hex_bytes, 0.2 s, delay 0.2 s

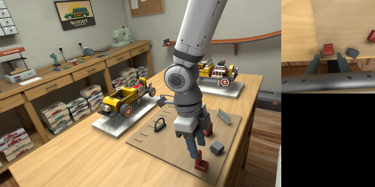R 110 369 357, 14 98 -11, 60 0 80, 46. Camera 451, -7 43 90, 99 15 0

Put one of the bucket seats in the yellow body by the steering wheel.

80F80B8647FD8007F2955
